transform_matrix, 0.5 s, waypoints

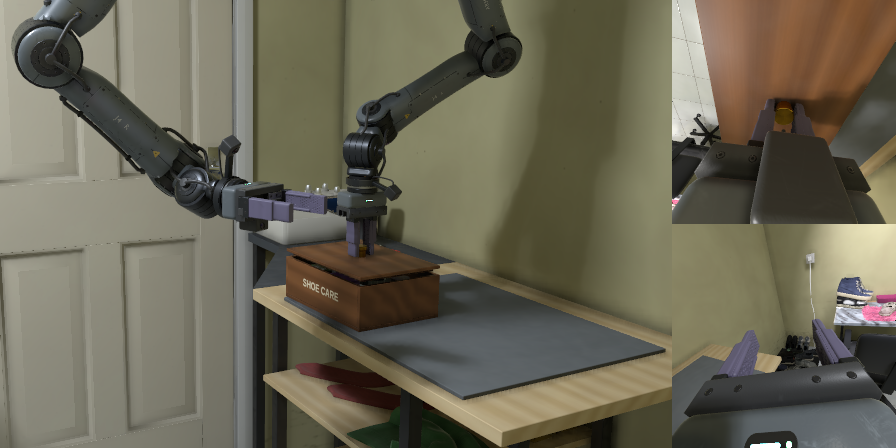R 211 -130 302, 91 42 0, 42 -91 0, 76. L -137 198 132, 1 0 -100, -3 100 0, 27. Base. Camera 1313 -727 528, -84 50 -20, 51 86 2
right matrix: 0.002 0.423 0.906 0.211 0.002 -0.906 0.423 -0.130 1.000 0.001 -0.003 0.302; gripper: 0.076
left matrix: -0.999 -0.035 0.006 -0.137 -0.035 0.999 0.001 0.198 -0.006 0.001 -1.000 0.132; gripper: 0.027
base: 0.000 0.000 0.000

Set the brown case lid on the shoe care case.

left matrix: -0.999 -0.032 0.003 -0.137 -0.032 0.999 0.004 0.198 -0.003 0.004 -1.000 0.121; gripper: 0.014
